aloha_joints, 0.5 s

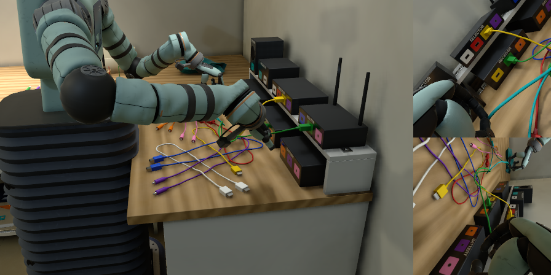R joints 24 78 -31 102 115 -38 -81, 503 -346 120, 61 -6 -79, 9 100 0, 7, tips 15 25 91, 15 54 92, 5 36 62. L joints 25 26 -32 125 43 -105 70, 443 106 103, 10 -3 -99, -97 21 -10, 0, tips 14 -32 91, 16 -42 92, 5 -38 53. Torso joints 262. Base. Camera 233 -1137 531, 13 90 -43, 99 -15 -2
[0.431, 0.456, -0.555, 2.174, 0.744, -1.828, 1.216, 0.00, 0.014, -0.032, 0.091, 0.016, -0.042, 0.092, 0.005, -0.038, 0.053, 0.413, 1.359, -0.549, 1.776, 2.015, -0.667, -1.422, 0.09, 0.015, 0.025, 0.091, 0.015, 0.054, 0.092, 0.005, 0.036, 0.062, 0.262, 0.000, 0.000, 0.000]

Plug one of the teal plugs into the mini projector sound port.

[0.611, 0.388, -0.459, 2.214, 1.044, -2.139, 1.296, 0.00, 0.016, -0.039, 0.088, 0.018, -0.035, 0.087, 0.005, -0.038, 0.053, 0.414, 1.360, -0.550, 1.777, 2.013, -0.667, -1.419, 0.09, 0.015, 0.025, 0.090, 0.014, 0.054, 0.092, 0.005, 0.037, 0.062, 0.262, 0.000, 0.000, 0.000]
